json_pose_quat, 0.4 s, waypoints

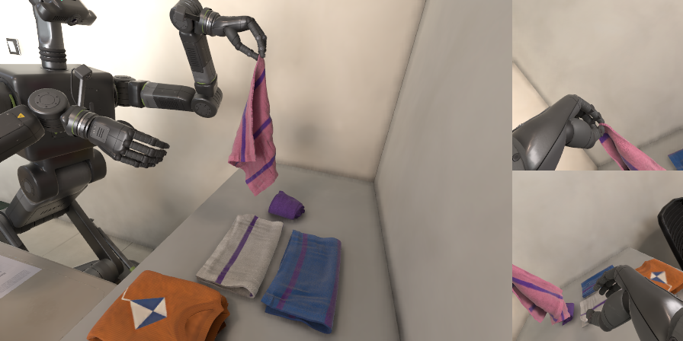R 485 -59 1081, 39 83 -41, 91 -42 0, 36, tips 15 22 124, 21 72 125, 4 72 125, -13 73 122, -28 75 110. L 601 185 1290, 62 16 -77, -75 -19 -64, 0, tips 17 -46 122, 22 -61 126, 4 -51 123, -13 -51 122, -28 -53 109. Base. Camera 954 -517 1304, -38 83 -40, 89 45 9
{"right": {"position": [0.485, -0.059, 1.081], "rotation": [0.292, -0.707, -0.451, -0.459], "gripper": 0.036, "thumb": [0.015, 0.022, 0.124], "index": [0.021, 0.072, 0.125], "middle": [0.004, 0.072, 0.125], "ring": [-0.013, 0.073, 0.122], "little": [-0.028, 0.075, 0.110]}, "left": {"position": [0.601, 0.185, 1.290], "rotation": [0.266, -0.743, 0.577, -0.207], "gripper": 0.000, "thumb": [0.017, -0.046, 0.122], "index": [0.022, -0.061, 0.126], "middle": [0.004, -0.051, 0.123], "ring": [-0.013, -0.051, 0.122], "little": [-0.028, -0.053, 0.109]}, "base": [0.000, 0.000, 0.000]}

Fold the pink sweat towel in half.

{"right": {"gripper": 0.035, "thumb": [0.014, 0.021, 0.124], "ring": [-0.013, 0.074, 0.122]}, "left": {"position": [0.599, 0.181, 1.290], "rotation": [0.255, -0.705, 0.622, -0.226], "thumb": [0.018, -0.062, 0.115], "index": [0.020, -0.044, 0.120]}}
